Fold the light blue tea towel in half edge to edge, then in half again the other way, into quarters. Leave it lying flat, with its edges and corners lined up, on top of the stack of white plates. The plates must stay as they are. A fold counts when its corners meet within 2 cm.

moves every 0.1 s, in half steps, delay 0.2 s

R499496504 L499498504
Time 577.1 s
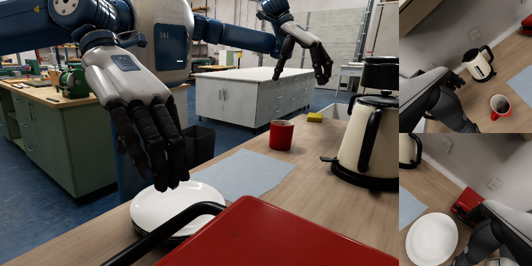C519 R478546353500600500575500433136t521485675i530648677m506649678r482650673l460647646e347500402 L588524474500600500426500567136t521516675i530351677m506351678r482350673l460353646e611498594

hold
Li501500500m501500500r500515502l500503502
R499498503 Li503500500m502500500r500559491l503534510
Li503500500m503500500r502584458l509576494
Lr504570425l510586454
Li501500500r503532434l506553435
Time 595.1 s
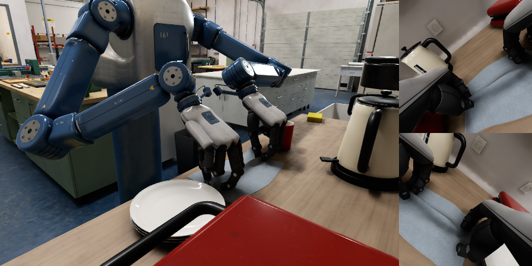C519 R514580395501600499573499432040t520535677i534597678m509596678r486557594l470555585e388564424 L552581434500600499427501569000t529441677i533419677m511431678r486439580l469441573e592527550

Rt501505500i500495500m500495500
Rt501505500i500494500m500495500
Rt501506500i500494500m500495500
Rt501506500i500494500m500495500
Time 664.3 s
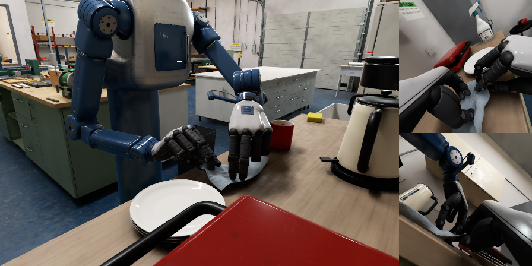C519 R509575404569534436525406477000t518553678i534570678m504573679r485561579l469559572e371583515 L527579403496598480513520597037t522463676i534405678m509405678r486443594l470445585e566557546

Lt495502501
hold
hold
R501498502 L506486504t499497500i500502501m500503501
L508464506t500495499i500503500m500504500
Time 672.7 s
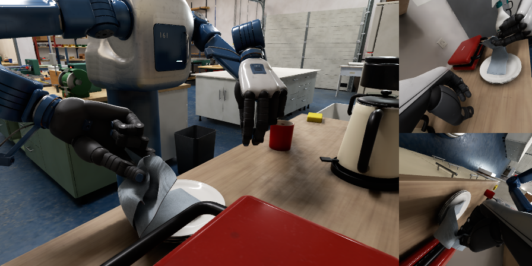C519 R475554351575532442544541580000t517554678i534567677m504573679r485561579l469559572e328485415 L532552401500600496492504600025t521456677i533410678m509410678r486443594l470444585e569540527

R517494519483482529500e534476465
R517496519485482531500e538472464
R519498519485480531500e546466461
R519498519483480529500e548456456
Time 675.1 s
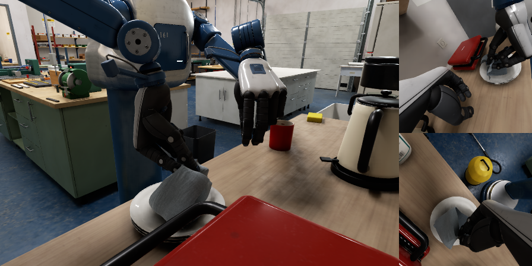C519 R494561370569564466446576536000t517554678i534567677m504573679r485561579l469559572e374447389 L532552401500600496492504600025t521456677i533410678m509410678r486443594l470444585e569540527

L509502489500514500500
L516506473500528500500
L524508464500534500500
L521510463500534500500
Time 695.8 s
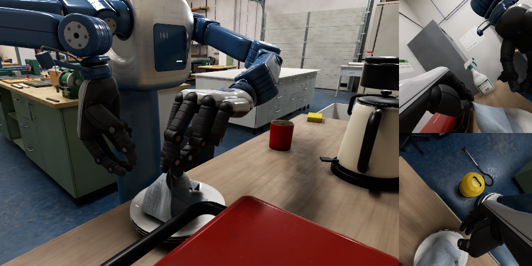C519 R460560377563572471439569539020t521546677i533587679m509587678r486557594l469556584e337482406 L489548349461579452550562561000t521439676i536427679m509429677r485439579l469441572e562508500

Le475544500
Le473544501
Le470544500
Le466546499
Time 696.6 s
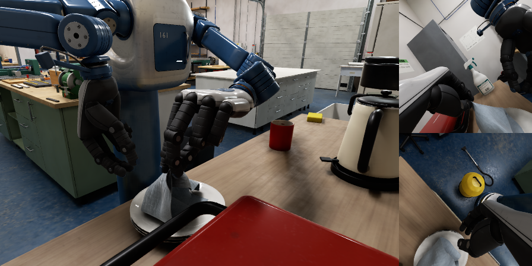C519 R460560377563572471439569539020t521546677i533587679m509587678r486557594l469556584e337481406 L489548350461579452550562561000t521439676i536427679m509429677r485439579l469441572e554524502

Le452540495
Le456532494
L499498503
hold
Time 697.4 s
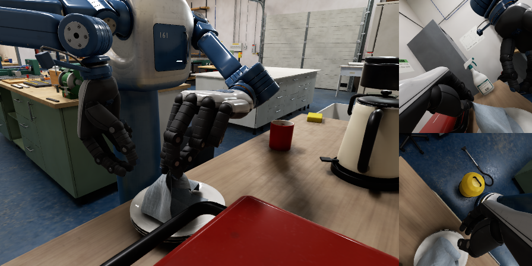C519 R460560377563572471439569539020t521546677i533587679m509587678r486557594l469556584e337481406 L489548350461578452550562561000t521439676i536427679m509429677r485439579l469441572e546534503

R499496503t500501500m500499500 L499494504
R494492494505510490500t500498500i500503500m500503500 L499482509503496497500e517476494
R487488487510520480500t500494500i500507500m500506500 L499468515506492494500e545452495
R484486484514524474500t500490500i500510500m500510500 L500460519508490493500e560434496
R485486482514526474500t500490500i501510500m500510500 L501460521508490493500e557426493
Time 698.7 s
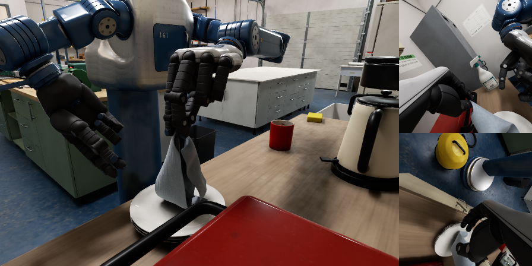C519 R455554365576551460494567574044t521534677i534600679m509600678r486557594l469556584e326521431 L491531359479588458540547579000t521439676i536427679m509429677r485439579l469441572e572494504

R491492480517520471500 L507460527509482497500
R492494484518520473500 L508460529509482497500
R495494485518518473500 L510460528508482497500
R497496491517516471500 L510464528506482498500
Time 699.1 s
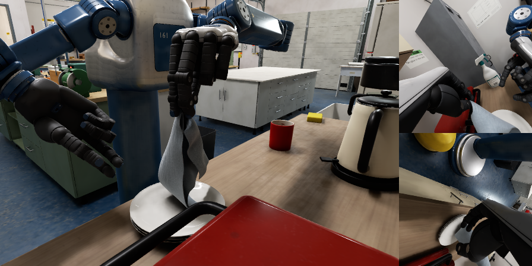C519 R453552359580540455521552583044t521534677i534600679m509600678r486557594l469556584e327533439 L494522365487591462529540587000t521439676i536427679m509429677r485439579l469441572e575487506

R500498494517516471500 L510470528506482498500
R501500497520516472500 L510472528504484499500
R503502501520516472500 L508474529504484499500
R504500501520514472500 L510476528504484499500
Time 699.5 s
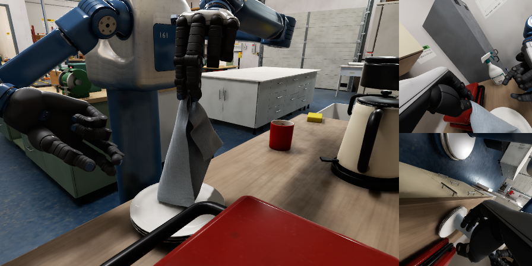C519 R453552357581530451539533586044t521534677i534600679m509600678r486557594l469556584e330543447 L497517370492592463517538591000t521439676i536427679m509429677r485439579l469441572e577484507

R504500501522514471500 L510476528504484499500
R504500501522514471500 L510476530504486499500e502476499
R503500503522514471500 L510478530504486499500
R503500501522512471500 L512478530504486499500
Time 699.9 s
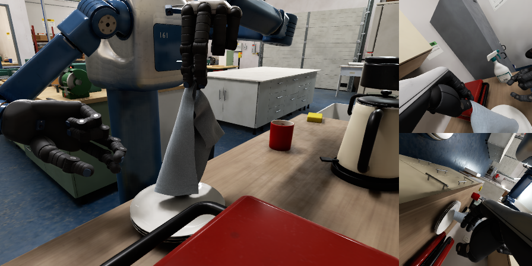C519 R454552357582523447551512585044t521534677i534600679m509600678r486557594l469556584e335554454 L499513375496593464508536593000t521439676i536427679m509429677r485439579l469441572e579482509

R503500501523512473500 L512480530502486499500
R503500503524512473500 L512482528502486499500
R503498503525512474500 L514486529502488499500
R501498502525512474500 L514486529504488499500
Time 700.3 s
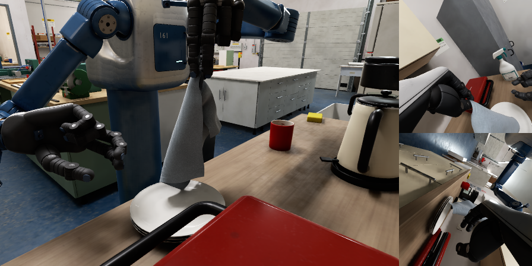C519 R455552356580517443559483579044t521534677i534600679m509600678r486557594l469556584e341563462 L502508381501593464497536593000t521439676i536427679m509429677r485439579l469441572e581479510

R502498506528510476500 L517488530502488499500
R505500509528508478500e535530528 L515488531502488499500
R509500514528506478500 L517488530502488499500
R513500519530504477500 L517486530502488499500
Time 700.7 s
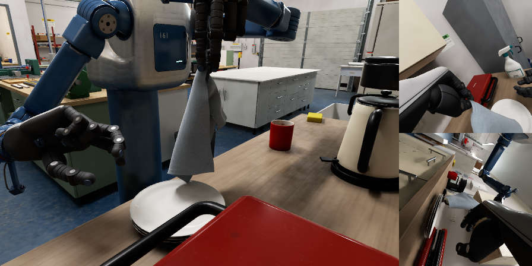C519 R456552357579516441559457568044t521534677i534600679m509600678r486557594l469556584e347569469 L506506387504594465489535593000t521439676i536427679m509429677r485439579l469441572e583478513

R517500524533502478500 L517490530502490499500
R522500526531500479500 L517490532502490499500e510486509
R524502532531500481500 L519490531502490499500
R526502533532498483500 L519490531500490500500
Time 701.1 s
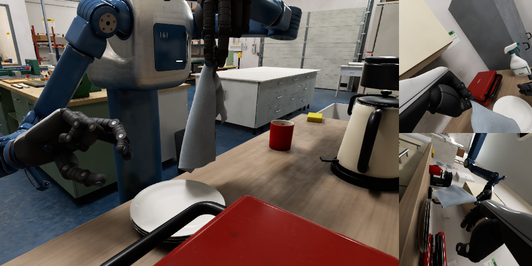C519 R460553361581517444551434554044t521534677i534600679m509600678r486557594l469556584e352574475 L510505393506594466481535592000t521439676i536427679m509429677r485439579l469441572e585476515

R527500535535498484500 L521492531500490500500
R528500537535496486500 L521494531502490499500
R528500537537496490500e503498520 L521496529501492497500
R527500535535496492500e497494516 L521496529501492497500
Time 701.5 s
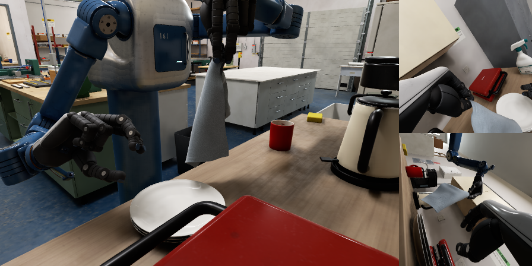C519 R465554369584523452543417535044t521534677i534600679m509600678r486557594l469556584e353576481 L515503399509594466475535590000t521439676i536427679m509429677r485439579l469441572e588475519

R529498536536496494500 L523498530502492499500
R531500540536496494500 L523498530502492499500
R534498543537494496500 L524496528500492500500
R536498545535494498500 L525498529500492500500
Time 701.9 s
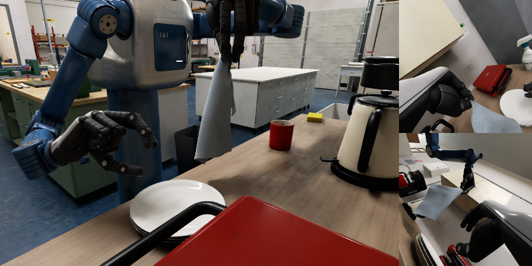C519 R471555376587530460539409515044t521534677i534600679m509600678r486557594l469556584e350574485 L519503404511594467471535589000t521439676i536427679m509429677r485439579l469441572e591475522

R539498546536494500500 L525498529502492499500
R536498545534492501500 L522498528502494499500e509512514
R523496530522494501500 L515498518e502518506
hold
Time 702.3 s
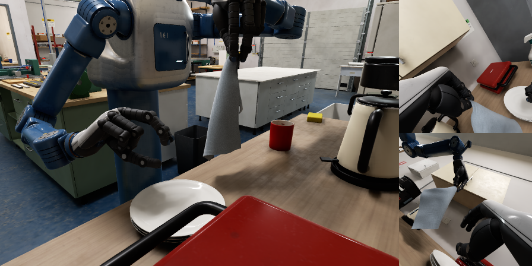C519 R480556386588540476539408490044t521534677i534600679m509600678r486557594l470556584e341567482 L524503410512594468466535587000t521439676i536427679m509429677r485439579l469441572e594476526

hold
hold
hold
hold
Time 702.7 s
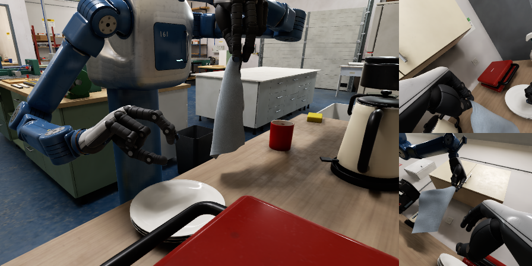C519 R480556387588540477539409489044t521534677i534600679m509600678r486557594l470556584e340566481 L525504410513594468466534587000t521439676i536427679m509429677r485439579l469441572e594478527

hold
hold
hold
hold
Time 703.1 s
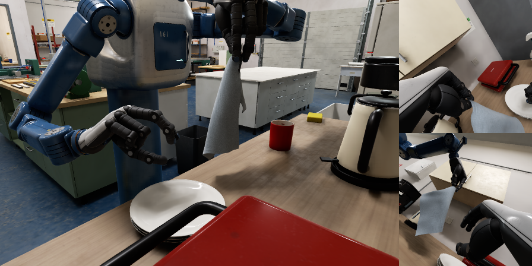C519 R480555387588540477539409489044t521534677i534600679m509600678r486557594l470556584e340566481 L525503410513594468466534587000t521439676i536427679m509429677r485439579l469441572e594478527

hold
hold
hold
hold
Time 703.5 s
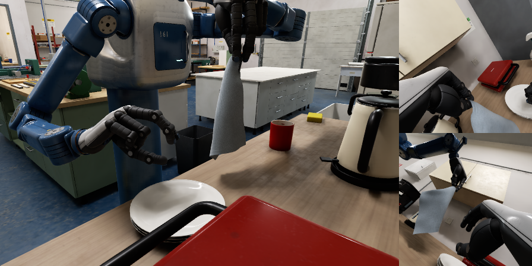C519 R480555387588540477539409489044t521534677i534600679m509600678r486557594l470556584e340566481 L525503410513594468466534587000t521439676i536427679m509429677r485439579l469441572e594478527

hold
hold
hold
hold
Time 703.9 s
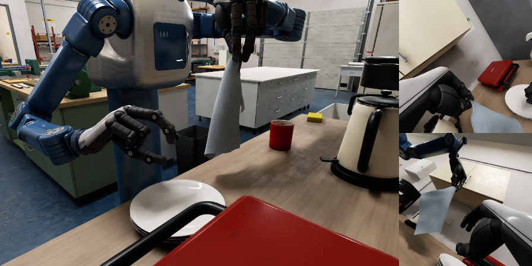C519 R480555387588540477539409489044t521534677i534600679m509600678r486557594l470556584e340566481 L525503410513594468466534587000t521439676i536427679m509429677r485439579l469441572e594478527

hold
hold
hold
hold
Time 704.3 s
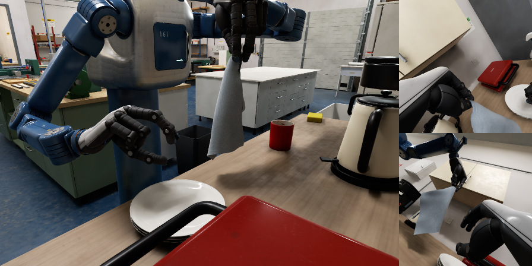C519 R480555387588540477539409489044t521534677i534600679m509600678r486557594l470556584e340566481 L525503410513594468466534587000t521439676i536427679m509429677r485439579l469441572e594478527

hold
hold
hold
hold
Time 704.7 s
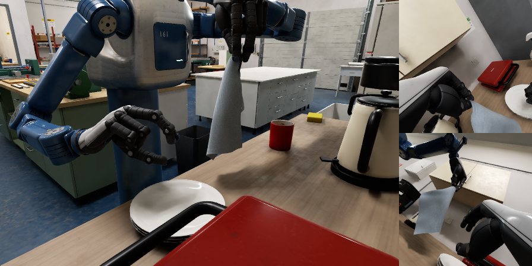C519 R480555387588540477539409489044t521534677i534600679m509600678r486557594l470556584e340566481 L525503410513594468466534587000t521439676i536427679m509429677r485439579l469441572e594478527

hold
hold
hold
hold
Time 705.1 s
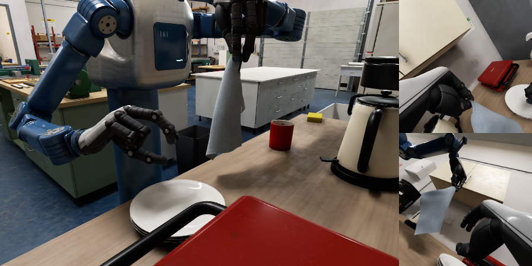C519 R480555387588540477539409489044t521534677i534600679m509600678r486557594l470556584e340566481 L525503410513594468466534587000t521439676i536427679m509429677r485439579l469441572e594478527

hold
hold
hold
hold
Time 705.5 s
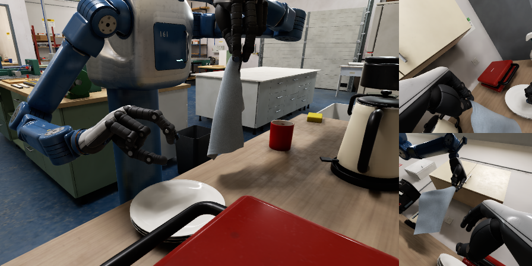C519 R480555387588540477539409489044t521534677i534600679m509600678r486557594l470556584e340566481 L525503410513594468466534587000t521439676i536427679m509429677r485439579l469441572e594478527

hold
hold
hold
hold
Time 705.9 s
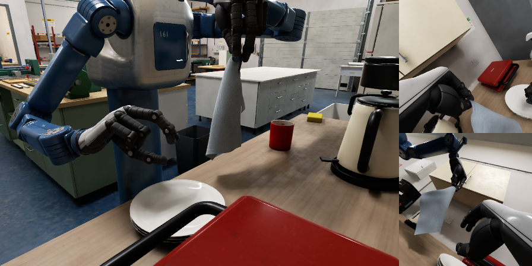C519 R480555387588540477539409489044t521534677i534600679m509600678r486557594l470556584e340566481 L525503410513594468466534587000t521439676i536427679m509429677r485439579l469441572e594478527

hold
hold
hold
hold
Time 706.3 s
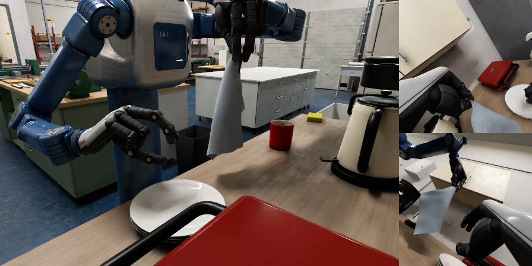C519 R480555387588540477539409489044t521534677i534600679m509600678r486557594l470556584e340566481 L525503410513594468466534587000t521439676i536427679m509429677r485439579l469441572e594478527

R502496499501496502500 L503496508500512500500
R507496496501492502500 L508494510500524500500
R509494495499488503500 L512494511498532501500
R509496497499488503500 L510498511499532503500
R509496495501488502500 L510498511501532502500
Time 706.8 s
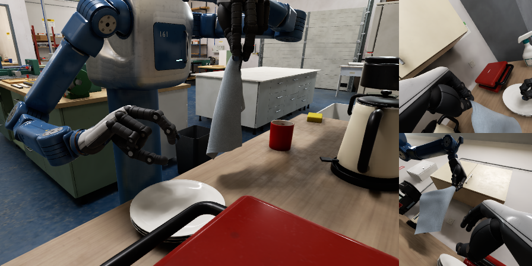C519 R482555386589542482541409492044t521534677i534600679m509600678r486557594l470556584e340564476 L526503411508594466481535592000t521439676i536427679m509429677r485439579l469441572e597479533

R509496495501488502500 L508494510501534502500
R509496495501488502500e503496454 L508494510499534503500e521502543
R509496495501488502500e506498456 L510494511499532503500
R509494495499488503500 L510494511499532503500
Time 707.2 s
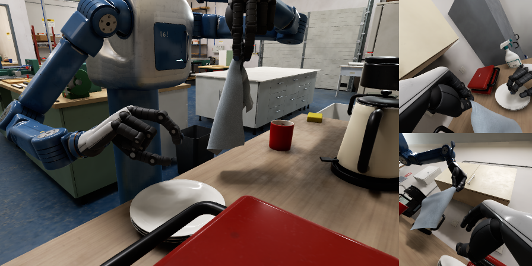C519 R484555385590543489542410495044t521534677i534600679m509600678r486557594l470556584e340563468 L527503412501594466501534594000t521439676i536427679m509429677r485439579l469441572e602480542

R509494495499490503500 L510492509499532503500
R509494495501490502500 L510496509499532503500
R509496495501488502500 L510496509499532503500
R509496495499488503500 L511496509499532503500
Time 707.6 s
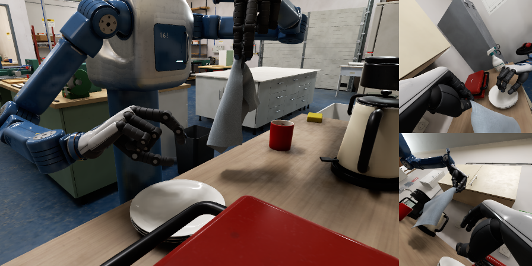C519 R486555383590544498544410499044t521534677i534600679m509600678r486557594l470556584e341561460 L528502414492594467524534591000t521439676i536427679m509429677r485439579l469441572e605479549

R511496496499488503500 L510494509501532502500
R509496497501488502500 L510494509500532500500
R509494495501488502500 L509494508500532500500
R509494495499490504500 L509496508501532502500
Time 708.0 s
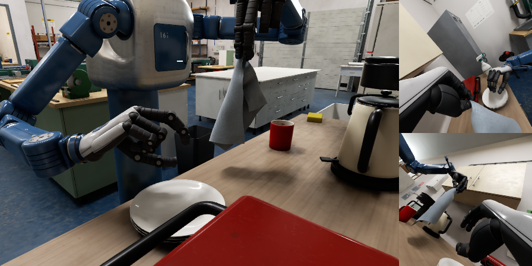C519 R488555382589545505545411502044t521534677i534600679m509600678r486557594l470556584e343559452 L530501415485594469542534584000t521439676i536428679m509429677r485439579l469441572e606480551

R509494495499490503500 L507496508501530502500
L504496507499520503500e494518489
R503498501500498500500
hold
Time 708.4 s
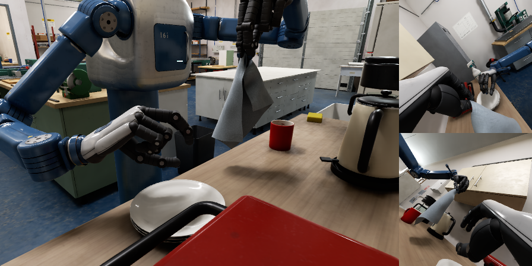C519 R489554381588546511546411506044t521534677i534600679m509600678r486557594l470556584e345557446 L531501416479594473558534574000t521439676i536428679m509429677r485439579l469441572e605485550

hold
hold
hold
hold
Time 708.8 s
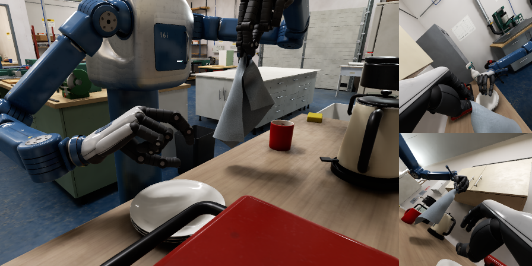C519 R489554381588547511546412506044t521534677i534600679m509600678r486557594l470556584e345557446 L531501416479594473558535574000t521439676i536428679m509429677r485439579l469441572e605484550

L499500504
hold
L499498504
hold
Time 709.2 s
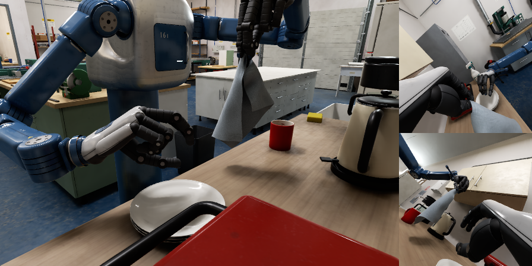C519 R489554381588547511546412506044t521534677i534600679m509600678r486557594l470556584e345557446 L531501416479594473558535574000t521439676i536428679m509429677r485439579l469441572e605485550

hold
hold
hold
hold
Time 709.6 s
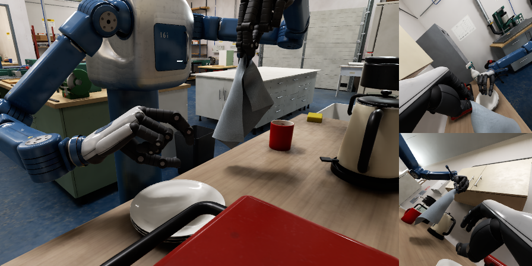C519 R489554381588547511546412506044t521534677i534600679m509600678r486557594l470556584e345557446 L531501416479594473558535574000t521439676i536428679m509429677r485439579l469441572e605485550

hold
hold
hold
hold
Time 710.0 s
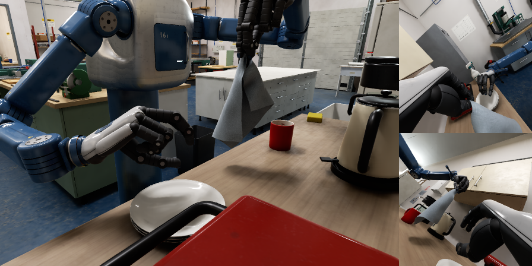C519 R489554381588547511546412506044t521534677i534600679m509600678r486557594l470556584e345557446 L531501416479594473558535574000t521439676i536428679m509429677r485439579l469441572e605485550

hold
hold
hold
hold
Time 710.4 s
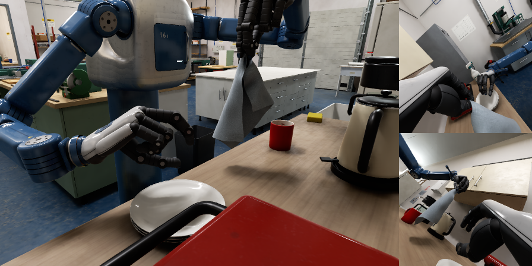C519 R489554381588547511546412506044t521534677i534600679m509600678r486557594l470556584e345557446 L531501416479594473558535574000t521439676i536428679m509429677r485439579l469441572e605485550

hold
hold
hold
R500490506503514501500t500501500i500498500m500498500
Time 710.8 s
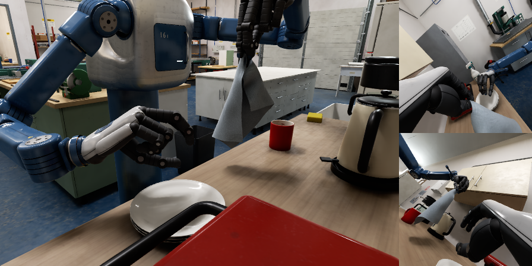C519 R489554381588547511546412506044t521534677i534600679m509600678r486557594l470556584e345557446 L531501416479594473558535574000t521439676i536428679m509429677r485439579l469441572e605485550

R501484508504528501500t500498500i500502500m500502500
R499480511504536501500t500494500i500505500m500505500
R501482510506538500500m500506500
R503482508508536499500
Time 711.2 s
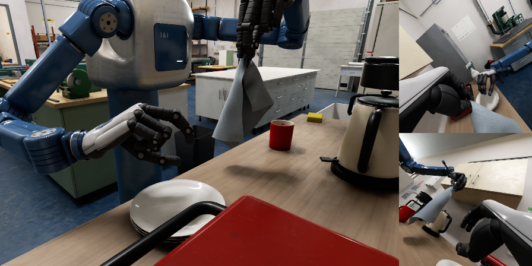C519 R490552381588548495547412493051t521531677i534603679m509603678r486557594l470556584e340557452 L531501416478594473558535574000t521439676i536428679m509429677r485439579l469441572e605485550

R504484505508536497500
R505486502508536497500
R506488504509534497500
R508486504509532497500
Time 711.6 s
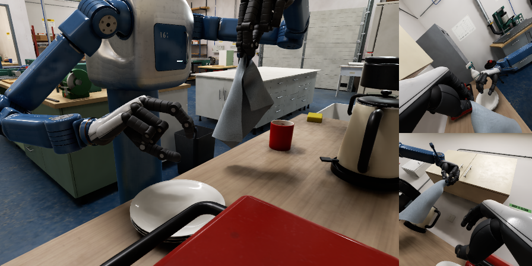C519 R490550381585548479543413478055t521528677i534604679m509605678r486557594l470556584e335556460 L531501416478594473558535574000t521439676i536428679m509429677r485439579l469441572e605485550

R510486503512530498500
R511486501515528501500
R515486499519526506500
R518488498525520511500
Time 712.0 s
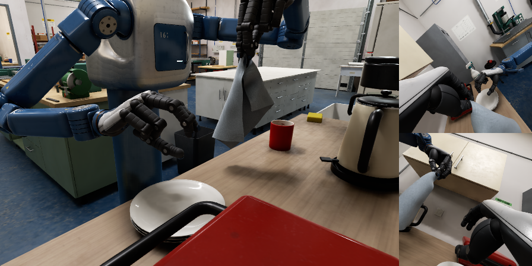C519 R492547379579551465535416458055t521528677i534604679m509605678r486557594l470556584e332551457 L531501416479594473558535574000t521439676i536428679m509429677r485439579l469441572e605485550

R518490496526516514500
R512494498517510511500
hold
hold
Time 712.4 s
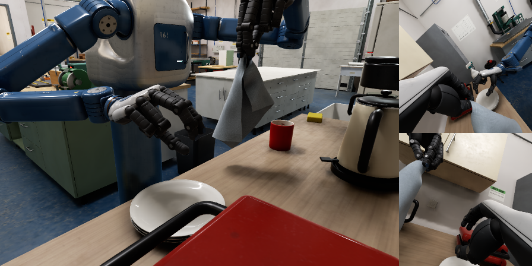C519 R495547378571561465536426443055t521528677i534604679m509605678r486557594l470556584e330534436 L531501416479594473558535574000t521439676i536428679m509429677r485439579l469441572e605485550

hold
R499496503
L501498502
hold
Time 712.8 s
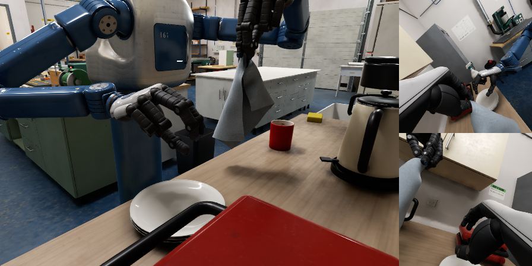C519 R495547379571562465536426443055t521528677i534604679m509605678r486557594l470556584e330533435 L531501416479594473558535574000t521439676i536428679m509429677r485439579l469441572e605485550

hold
hold
hold
hold
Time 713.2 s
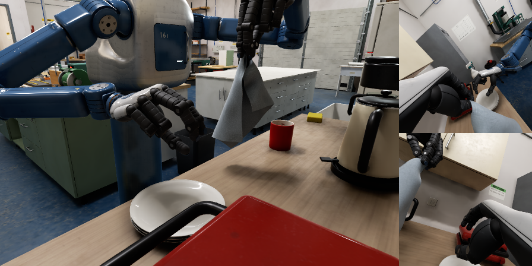C519 R495547378571562465536426443055t521528677i534604679m509605678r486557594l470556584e330533435 L531501416479594473558535574000t521439676i536428679m509429677r485439579l469441572e605485550

hold
hold
hold
hold
